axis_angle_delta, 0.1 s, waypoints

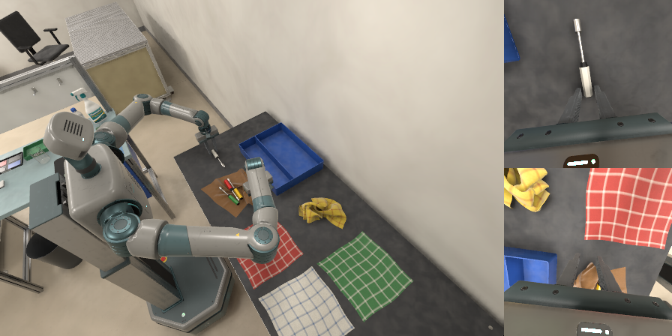R 579 -167 85, 0 0 -100, -100 0 0, 40. L 538 352 16, 0 0 -100, -100 0 0, 32. Base. Camera 322 -797 1150, 23 60 -77, 85 -50 -13

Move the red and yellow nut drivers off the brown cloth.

right position: 0.0 0.0 0.0; rotation: -0.37 -0.49 0.79 0.5
left position: 0.1 -0.3 3.1; rotation: -0.52 -0.85 -0.09 0.1; gripper: 3.5
base: 0.0 0.0 0.0
